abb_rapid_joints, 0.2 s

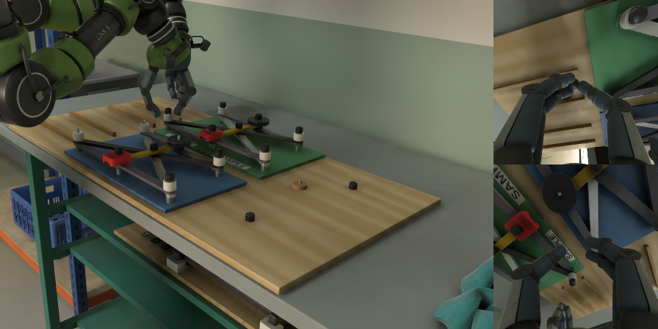R joints -21 5 112 -28 -90 -137, 501 -107 104, -4 2 -100, -88 48 5, 28, tips 0 -23 145, 12 22 146, -12 22 146. L joints -12 35 64 40 -101 89, 641 37 87, 2 0 -100, -33 -94 0, 4, tips 0 11 144, 12 -10 146, -12 -10 146. Torso joints 681. Base. Camera -161 -1029 429, 65 66 -37, 72 -69 4
T_ROB_R: MoveAbsJ [-21.3,4.8,111.8,-27.6,-90.3,-136.8], vmax, fine, tool0;
T_ROB_R: g_MoveTo 28.0;
T_ROB_R: Set_thumb [0.0,-23.0,145.4];
T_ROB_R: Set_index [11.5,22.1,146.4];
T_ROB_R: Set_middle [-11.5,22.0,146.2];
T_ROB_L: MoveAbsJ [-11.5,35.0,63.9,40.2,-101.0,89.1], vmax, fine, tool0;
T_ROB_L: g_MoveTo 4.0;
T_ROB_L: Set_thumb [0.0,11.0,144.4];
T_ROB_L: Set_index [11.5,-9.7,146.1];
T_ROB_L: Set_middle [-11.5,-10.4,146.0];
Set_torso [680.7];
Set_base [0.0,0.0,0.0];

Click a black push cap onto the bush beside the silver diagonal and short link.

T_ROB_R: MoveAbsJ [-12.0,6.4,110.4,-27.2,-89.2,-138.7], vmax, fine, tool0;
T_ROB_R: Set_thumb [0.0,-22.6,145.3];
T_ROB_R: Set_index [11.5,21.4,146.2];
T_ROB_R: Set_middle [-11.5,21.8,146.2];
T_ROB_L: MoveAbsJ [-16.1,28.1,78.9,40.4,-105.4,97.3], vmax, fine, tool0;
T_ROB_L: g_MoveTo 0.0;
T_ROB_L: Set_thumb [0.0,-1.6,138.8];
T_ROB_L: Set_index [11.5,0.4,142.0];
T_ROB_L: Set_middle [-11.5,-0.2,141.9];
